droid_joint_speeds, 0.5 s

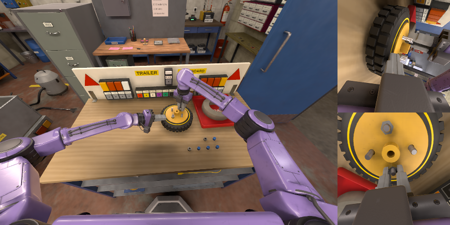R joints 83 16 104 63 -60 -121 -56, 609 -85 74, 0 0 -100, 61 79 0, 16. L joints 79 52 82 108 -52 -13 44, 542 24 67, 38 -85 -36, 15 -33 93, 0. Torso joints 735. Base. Head -1 48. Camera 127 -1 569, 67 -1 -74, -1 -100 0

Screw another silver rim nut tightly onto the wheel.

[0.22, 0.08, -0.38, 0.11, 0.20, 0.27, 2.17, 1.00, 0.00, 0.00, 0.00, 0.00, 0.00, 0.00, 0.00, 1.00, 0.000, 0.000, 0.000, 0.000, 0.00, 0.00]
